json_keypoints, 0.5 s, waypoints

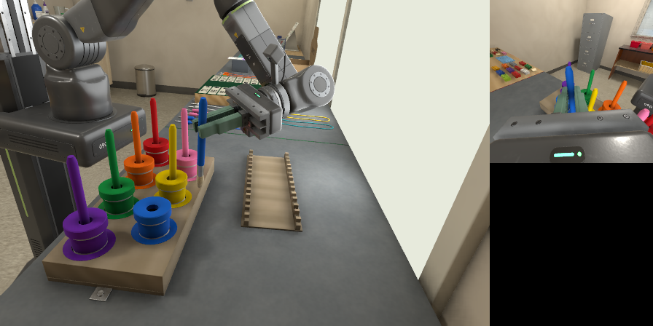R 500 -203 202, -65 -73 -21, -76 63 15, 11. Camera 693 -635 382, -23 86 -46, 95 30 7
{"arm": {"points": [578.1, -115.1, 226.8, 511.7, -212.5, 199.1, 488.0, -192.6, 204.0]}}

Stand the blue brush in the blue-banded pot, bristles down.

{"arm": {"points": [543.7, -201.5, 253.5, 461.4, -286.8, 232.2, 448.2, -271.7, 232.2]}}
